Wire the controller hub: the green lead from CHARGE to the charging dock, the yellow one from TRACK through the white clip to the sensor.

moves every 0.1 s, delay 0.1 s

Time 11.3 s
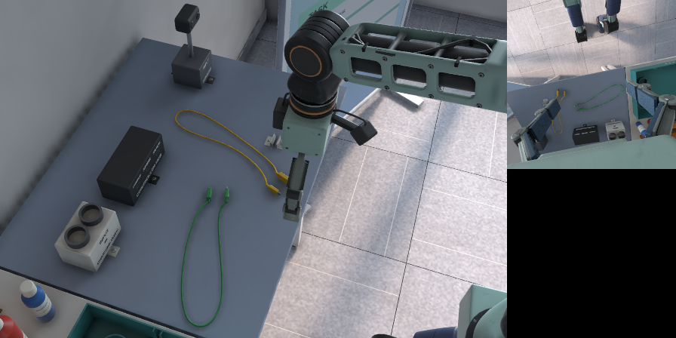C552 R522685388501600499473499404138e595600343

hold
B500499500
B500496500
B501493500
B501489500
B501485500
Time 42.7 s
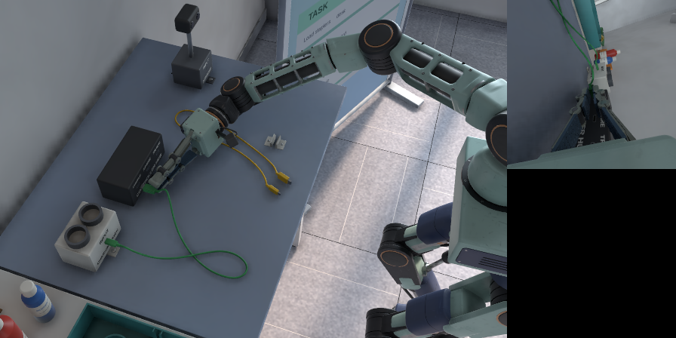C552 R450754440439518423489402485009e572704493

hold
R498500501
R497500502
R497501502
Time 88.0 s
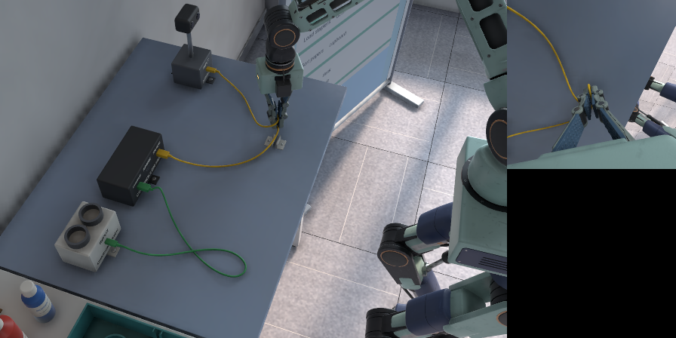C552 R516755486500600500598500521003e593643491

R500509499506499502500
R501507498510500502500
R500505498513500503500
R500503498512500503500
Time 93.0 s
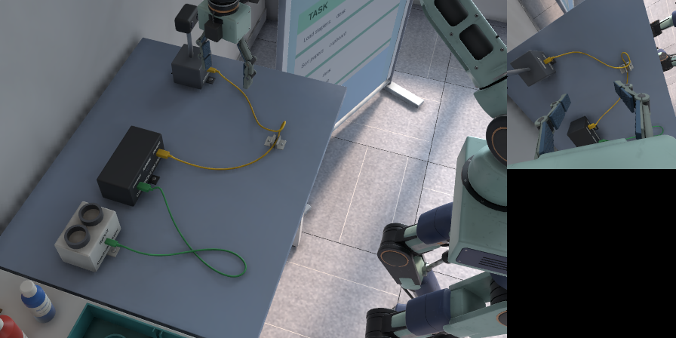C552 R487724494500600500585500447100e573644478

hold
hold
hold
hold
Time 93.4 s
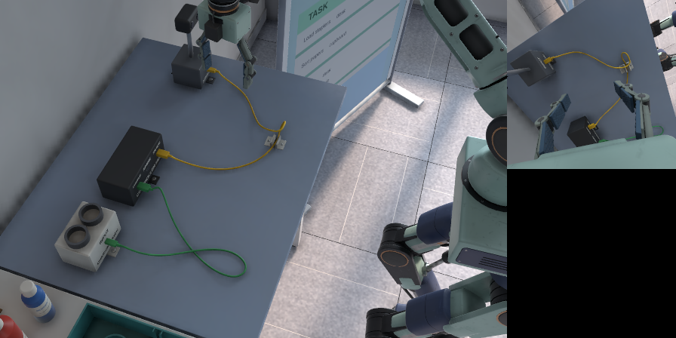C552 R487724494500600500585500447100e573644478

done
